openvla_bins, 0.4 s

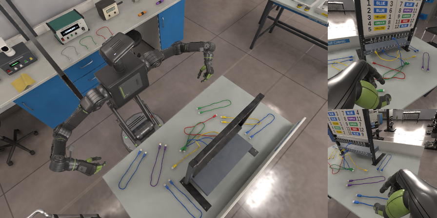R -357 298 1054, 43 -7 90, 79 51 -33, 14, tips 15 27 124, 15 68 126, 6 43 74, -10 41 66, -21 39 60. L 260 -213 1298, -50 69 53, -53 -72 44, 14, tips 15 -27 124, 15 -67 126, 7 -43 75, -10 -41 66, -22 -39 60. Base. Camera 1322, -6 -49 -87

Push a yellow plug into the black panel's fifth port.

183 145 155 129 131 134 37 128 128 128 128 128 128 128 128 128 128 128 128 128 128 128 128 128 128 128 128 128 36 128 128 128 128 128 128 128 128 128 128 128 128 128 128 128 128 128 128
